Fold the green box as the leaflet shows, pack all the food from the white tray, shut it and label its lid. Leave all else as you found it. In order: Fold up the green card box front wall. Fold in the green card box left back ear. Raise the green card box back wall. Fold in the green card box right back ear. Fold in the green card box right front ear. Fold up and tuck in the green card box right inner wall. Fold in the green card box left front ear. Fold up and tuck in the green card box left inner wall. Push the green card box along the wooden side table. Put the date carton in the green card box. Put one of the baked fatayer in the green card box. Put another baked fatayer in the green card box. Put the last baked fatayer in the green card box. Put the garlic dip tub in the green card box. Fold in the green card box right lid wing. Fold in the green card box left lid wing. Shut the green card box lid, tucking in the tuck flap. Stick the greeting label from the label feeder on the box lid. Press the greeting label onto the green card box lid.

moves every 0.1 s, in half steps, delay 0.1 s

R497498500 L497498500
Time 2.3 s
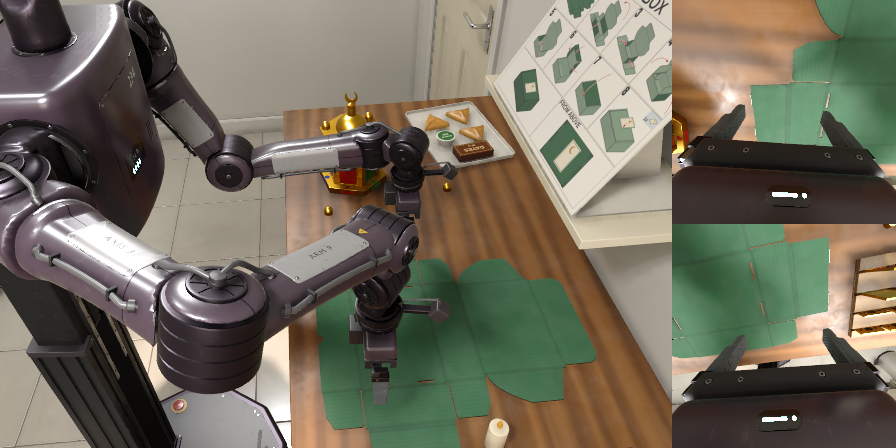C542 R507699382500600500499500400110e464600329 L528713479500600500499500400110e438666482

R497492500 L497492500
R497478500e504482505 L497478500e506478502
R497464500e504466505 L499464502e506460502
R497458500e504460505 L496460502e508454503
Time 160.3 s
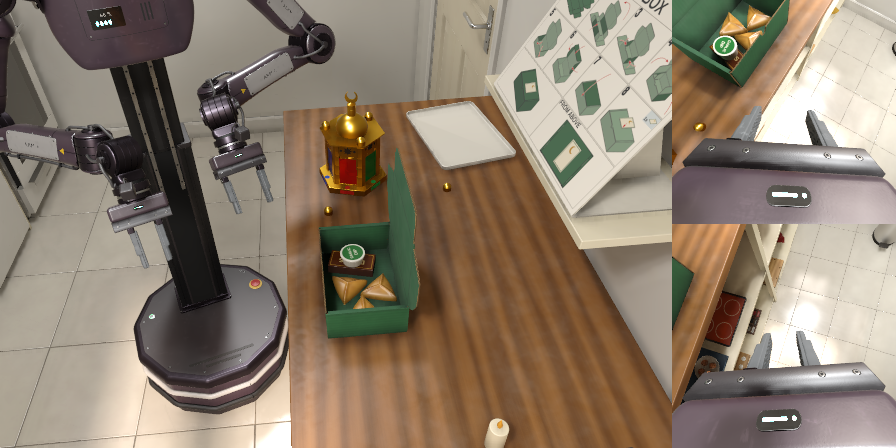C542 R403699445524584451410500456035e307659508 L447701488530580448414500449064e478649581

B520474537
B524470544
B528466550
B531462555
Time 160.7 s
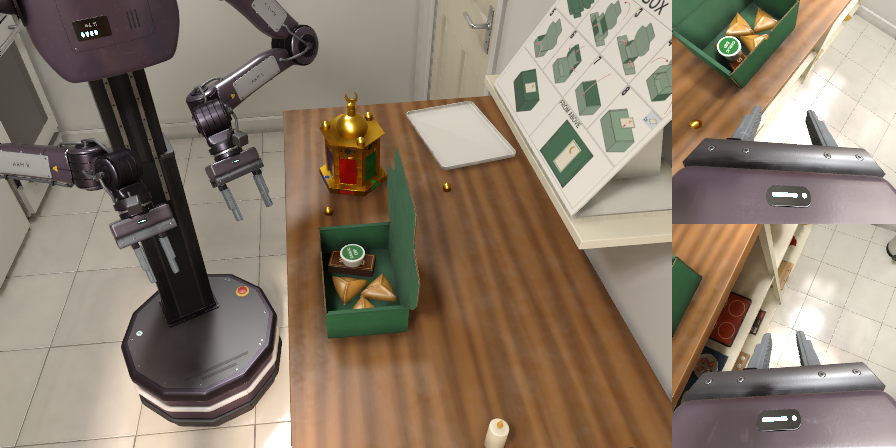C542 R409699435530584455416501446035e306659488 L447701483537580452421500439064e468649580

B534459561
R498498499498500499500 B537456566
B540453570
B542450573
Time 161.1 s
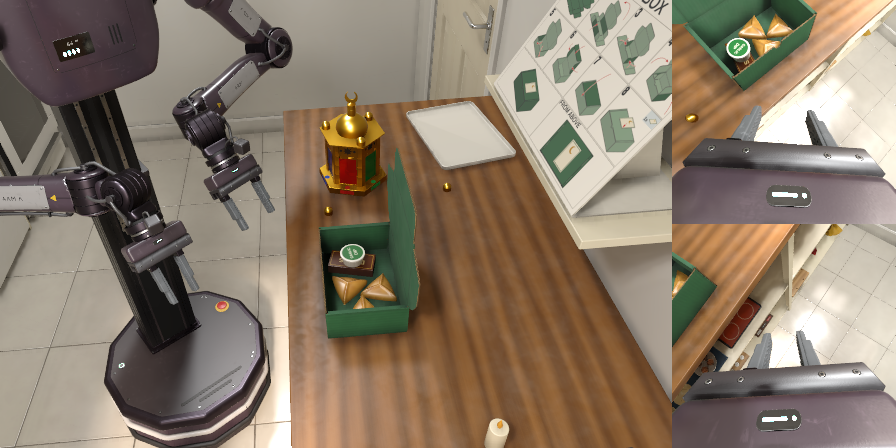C542 R422699422538584461428500430035e311659455 L450701477545580460434500425064e453649576

R497500500 B544449577
B545448579
B546447580
B546446580
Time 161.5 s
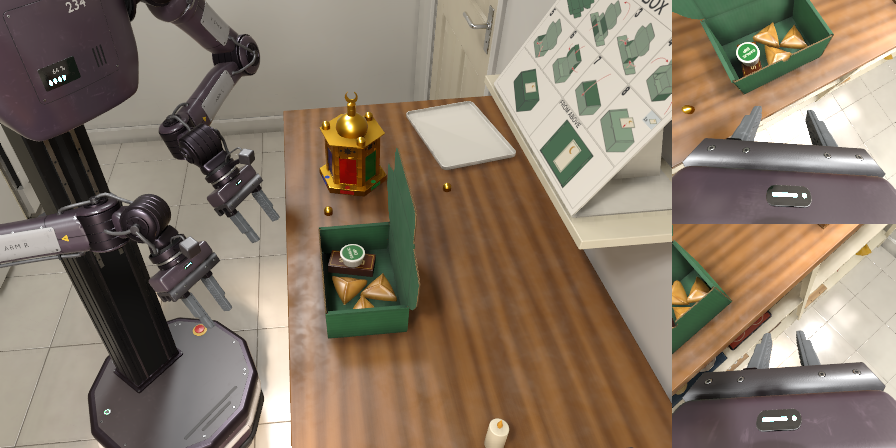C542 R441699410547584471447500415035e324659415 L455701469554580472454500411064e435649567

B546446580
B545447579
B545449578
B543450575
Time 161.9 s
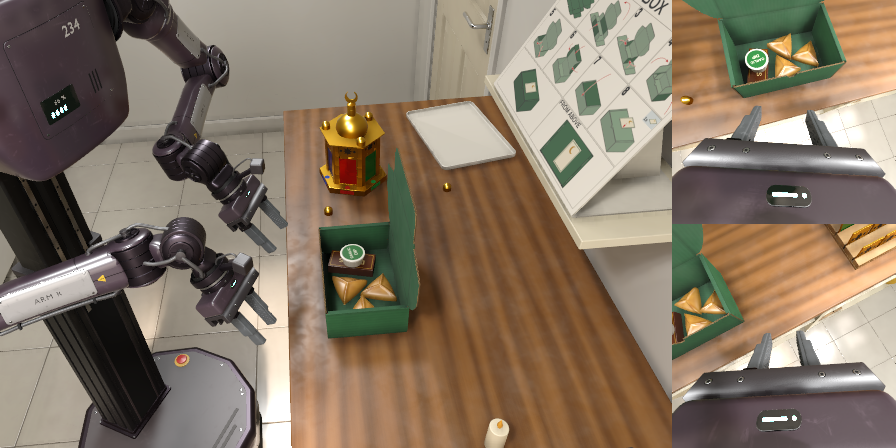C542 R463699401552584484469501405035e349659378 L462701462559580486477500403064e418649552

B541452572
B538454568
B536457563
B532461558
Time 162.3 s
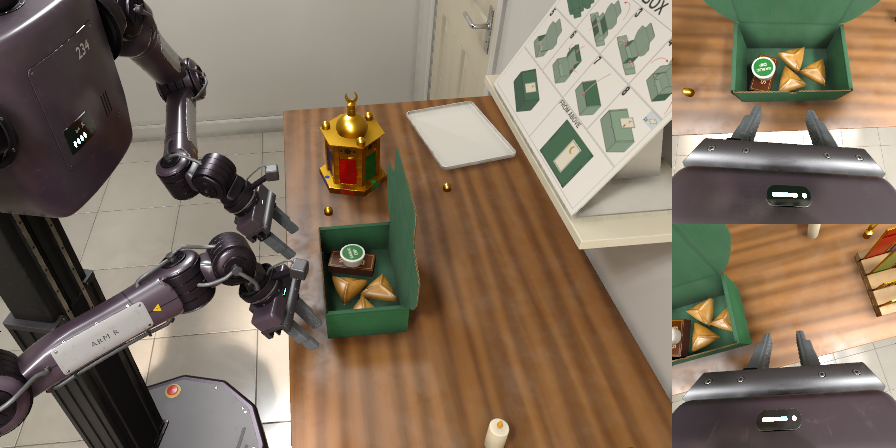C542 R484699399555584495491501400035e378659351 L470701459560580499499500400064e407649536

B529465552
B525469546
B522473539
B517478532
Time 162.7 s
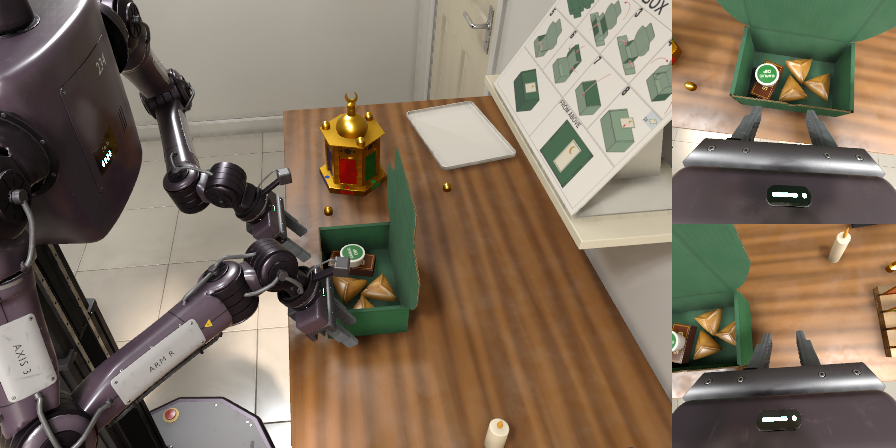C542 R499699401555584504506501400035e403659336 L476701457560580509514500401064e401649523

B513483525
B509488517
B505493509
hold
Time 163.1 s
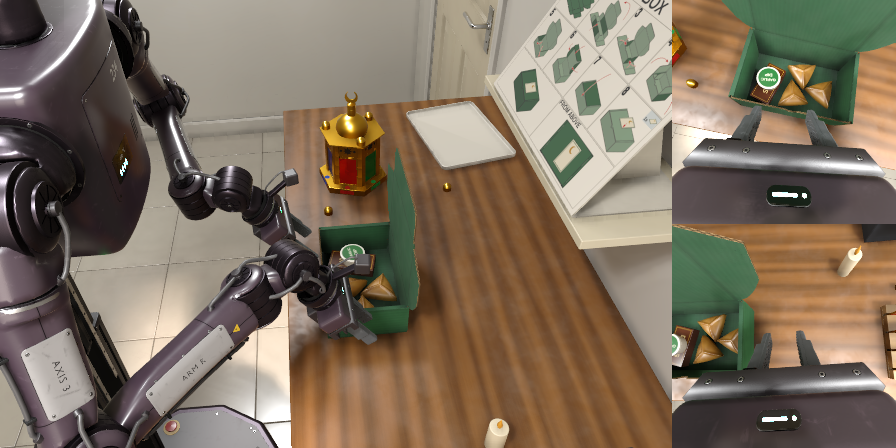C542 R505699402554584508513501401035e416659330 L478701457559580513521500402064e399649517

hold
hold
hold
hold
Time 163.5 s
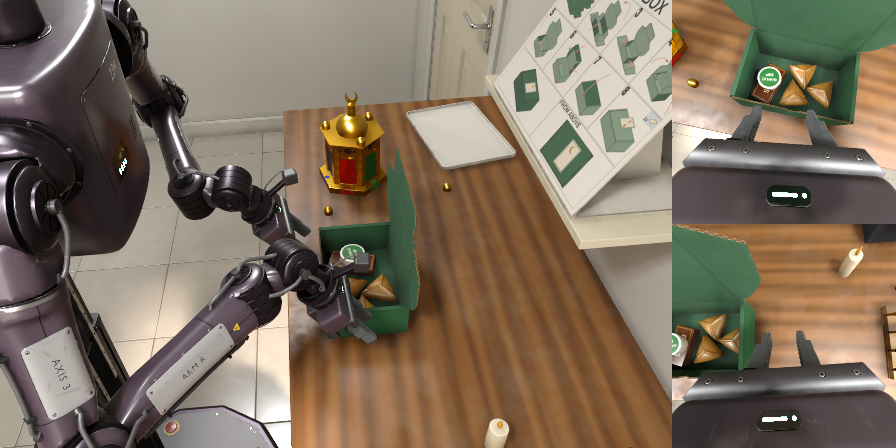C542 R505699403554584508513500401035e417659330 L478701457559580513521500402064e399649516

hold
hold
hold
hold
R514496495501494496531 L503500520498502503540e461482518
